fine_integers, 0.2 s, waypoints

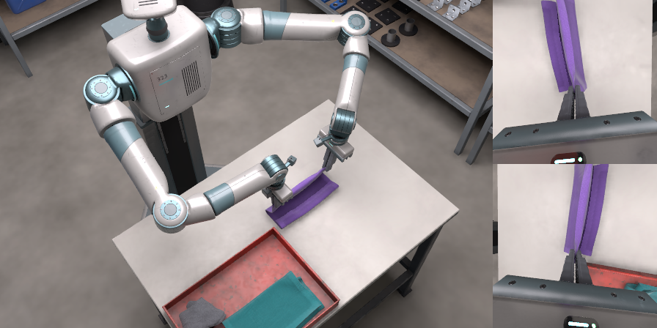R 525 79 107, -8 10 -99, 100 0 -8, 4. L 527 317 107, -8 -11 -99, -100 1 8, 4. Base. Camera 1256 -506 1690, -48 31 -82, 61 79 -6
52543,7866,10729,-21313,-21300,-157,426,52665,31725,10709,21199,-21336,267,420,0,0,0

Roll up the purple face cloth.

59254,7800,9034,-21035,-21011,-71,0,59354,31689,8974,20899,-21131,162,211,1,3,-6
